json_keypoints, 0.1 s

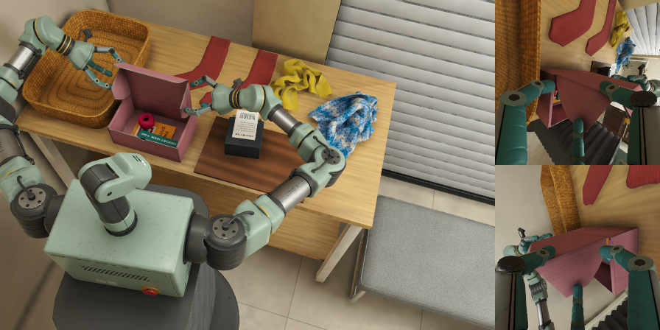R 559 -25 984, 19 86 -47, -70 -22 -68, 80, tips 0 -46 147, 40 23 147, -44 26 147. L 597 254 1002, 7 -72 -69, 55 -55 63, 80, tips 0 46 147, 41 -23 146, -44 -24 147. Base. Camera -284 -287 2128, 49 5 -87, 16 -99 4
{"right": {"points": [535.9, -128.7, 1040.8, 593.5, -14.4, 1018.3, 523.8, -36.2, 950.4], "thumb": [0.0, -46.4, 146.8], "index": [39.9, 22.9, 146.5], "middle": [-44.0, 26.0, 146.9]}, "left": {"points": [589.5, 339.8, 1084.9, 624.7, 226.0, 1033.0, 570.3, 281.2, 970.6], "thumb": [0.0, 46.0, 146.7], "index": [40.8, -23.3, 146.2], "middle": [-44.3, -24.0, 146.8]}, "base": [0.0, 0.0, 0.000]}

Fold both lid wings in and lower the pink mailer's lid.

{"right": {"points": [551.7, -113.5, 1040.8, 592.3, 7.7, 1019.7, 528.6, -22.0, 952.1], "thumb": [0.0, -46.3, 146.2], "index": [40.2, 23.0, 146.6], "middle": [-41.0, 23.0, 146.9]}, "left": {"points": [595.7, 326.1, 1083.9, 620.7, 210.0, 1032.1, 572.6, 268.4, 970.2], "thumb": [0.0, 46.5, 146.0], "index": [41.1, -23.8, 146.4], "middle": [-42.3, -22.0, 146.8]}, "base": [0.0, -0.1, 0.000]}
